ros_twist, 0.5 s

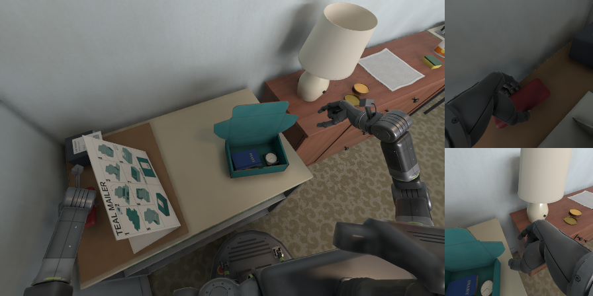R 506 -256 1041, 30 57 -77, 88 -47 0, 34, tips 15 13 124, 15 80 126, 6 44 74, -10 40 66, -22 39 59. L 401 657 852, 21 -8 -98, 2 -100 8, 51, tips 16 -12 125, 21 -78 125, 4 -77 126, -13 -75 122, -28 -73 109. Base. Camera 121 223 1629, 48 -13 -87, -20 -98 4

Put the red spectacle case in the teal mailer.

right_twist: {linear: {x: -0.001, y: 0.000, z: 0.000}, angular: {x: 0.00, y: 0.00, z: 0.00}}
right_gripper: {position: 0.034}
right_thumb: {thumb_x: 0.000, thumb_y: 0.000, thumb_z: 0.000}
right_index: {index_x: 0.000, index_y: 0.000, index_z: 0.000}
right_middle: {middle_x: 0.000, middle_y: 0.000, middle_z: 0.000}
right_ring: {ring_x: 0.000, ring_y: 0.000, ring_z: 0.000}
right_little: {little_x: 0.000, little_y: 0.000, little_z: 0.000}
left_twist: {linear: {x: 0.087, y: -0.003, z: 0.201}, angular: {x: 0.00, y: 0.00, z: -0.33}}
left_gripper: {position: 0.036}
left_thumb: {thumb_x: -0.001, thumb_y: -0.002, thumb_z: -0.002}
left_index: {index_x: 0.000, index_y: 0.000, index_z: 0.000}
left_middle: {middle_x: 0.000, middle_y: 0.000, middle_z: 0.000}
left_ring: {ring_x: 0.000, ring_y: 0.000, ring_z: 0.000}
left_little: {little_x: 0.000, little_y: 0.000, little_z: 0.000}
cmd_vel: {linear: {x: 0.000, y: 0.000}, angular: {z: 0.000}}
